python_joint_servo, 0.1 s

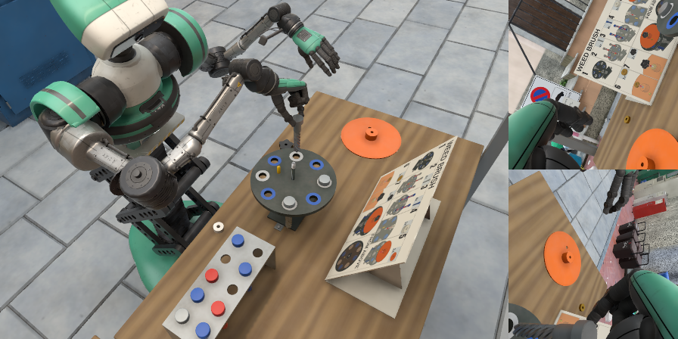R joints 93 11 -70 97 65 -71 -10, 483 151 302, 48 -5 -88, 8 100 -1, 16, tips 15 24 124, 15 65 125, 6 45 62, -10 43 56, -22 42 51. L joints -7 39 51 127 72 -77 -39, 419 450 253, 47 17 -87, -80 51 -33, 96, tips 15 12 123, 21 -106 124, 4 -106 125, -13 -107 122, -28 -104 102. Torso joints 244. Base. Camera 805 -538 966, -37 54 -76, 86 51 -5
right.servo_j([1.630, 0.198, -1.224, 1.700, 1.129, -1.234, -0.177])
right.gripper.move(0.016)
right.move_thumb(0.015, 0.024, 0.124)
right.move_index(0.015, 0.065, 0.125)
right.move_middle(0.006, 0.045, 0.062)
right.move_ring(-0.010, 0.043, 0.056)
right.move_little(-0.022, 0.042, 0.051)
left.servo_j([-0.126, 0.689, 0.890, 2.217, 1.258, -1.336, -0.686])
left.gripper.move(0.096)
left.move_thumb(0.015, 0.012, 0.123)
left.move_index(0.021, -0.106, 0.124)
left.move_middle(0.004, -0.106, 0.125)
left.move_ring(-0.013, -0.107, 0.122)
left.move_little(-0.028, -0.104, 0.102)
torso.move(0.244)
base.move(0.000, 0.000, 0.000)

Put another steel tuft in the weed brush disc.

right.servo_j([1.630, 0.200, -1.223, 1.702, 1.128, -1.233, -0.176])
right.gripper.move(0.001)
right.move_thumb(0.016, 0.039, 0.121)
right.move_index(0.017, 0.050, 0.121)
right.move_ring(-0.011, 0.042, 0.056)
right.move_little(-0.021, 0.041, 0.052)
left.servo_j([-0.126, 0.689, 0.891, 2.216, 1.258, -1.337, -0.687])
